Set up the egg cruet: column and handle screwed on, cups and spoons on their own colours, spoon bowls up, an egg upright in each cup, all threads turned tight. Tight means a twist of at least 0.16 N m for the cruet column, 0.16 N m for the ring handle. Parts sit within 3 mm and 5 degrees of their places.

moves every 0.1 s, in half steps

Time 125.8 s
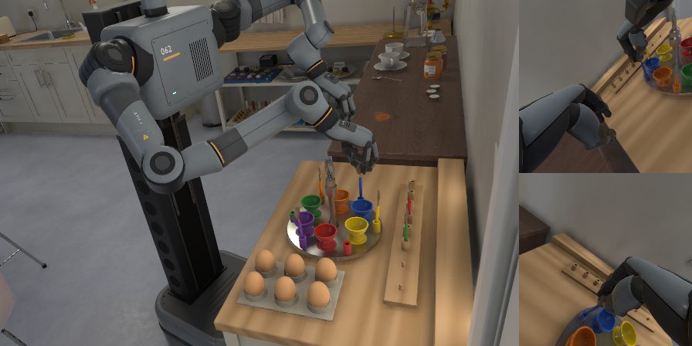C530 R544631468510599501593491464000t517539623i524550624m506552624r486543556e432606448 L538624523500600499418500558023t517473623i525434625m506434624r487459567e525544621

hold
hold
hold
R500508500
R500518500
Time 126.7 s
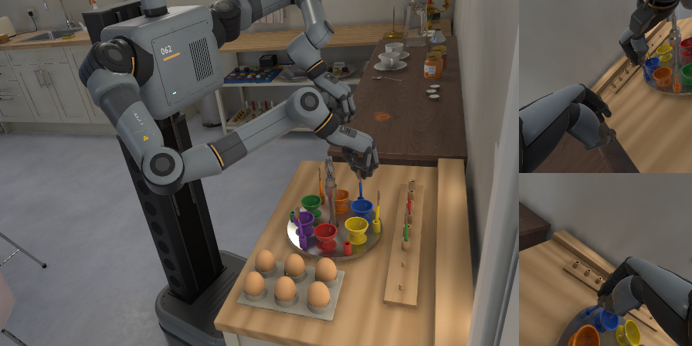C530 R544635468510599501593491464000t517539623i524551625m506552624r486543556e432607449 L538624523500600499418500558023t517473623i525434625m506434624r487459567e525544621

Ri500501500m500502500
Rt500498500i500503500m500502500
Rt500498500m500503500
Rt500494500i501508500m500507500r500499502
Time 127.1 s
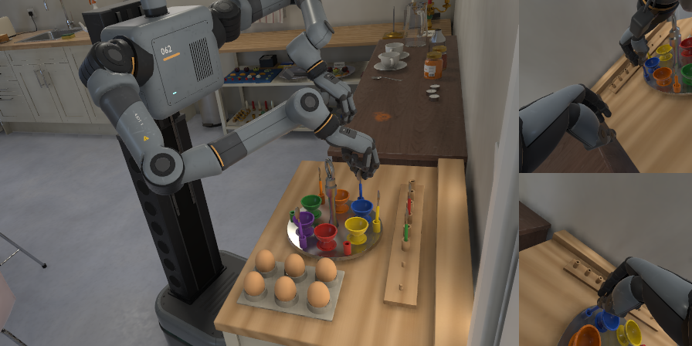C530 R544636468510599501593491464000t517537623i524552625m506555624r486543556e432607449 L538624523500600499418500558023t517473623i525434625m506434624r487459567e525544621

Rt500489500i501515501m500511500r500499505
Rt500492500i501512500r500499505
Rr500499505
Rr500499505
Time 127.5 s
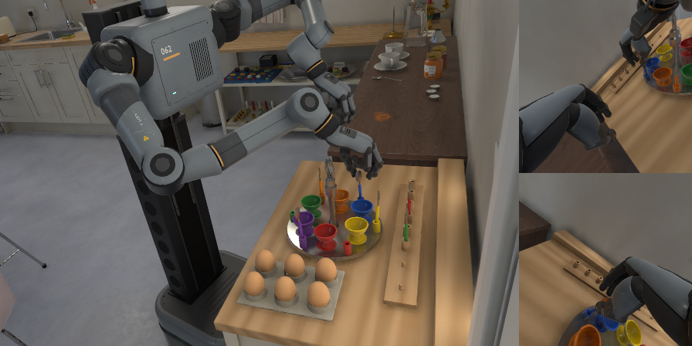C530 R544636468510599501593491464021t517528623i525566625m506565624r487542561e432607449 L538624523500600499418500558023t517473623i525434625m506434624r487459567e525544621

R500496500m500501500r500499505
R500478500
R500454498t500498500i500502500m500502500
R511434488500500502500
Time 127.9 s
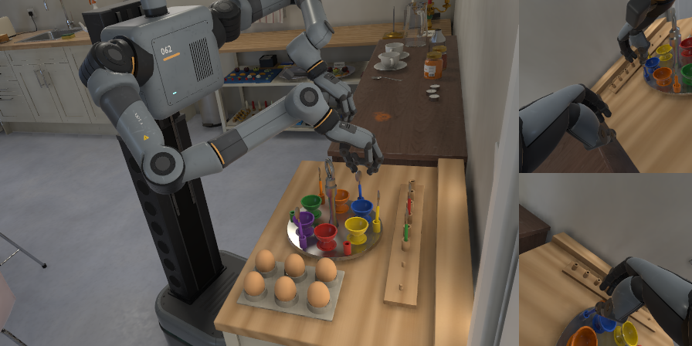C530 R544632468510599501593491464022t517527623i525566625m506566624r487541566e433606448 L538624523500600499418500558023t517473623i525434625m506434624r487459567e525544621

R527426476499500506500
R548442457500500508500
R567466441500498508500e557444496
R573492434500498508500e557444504
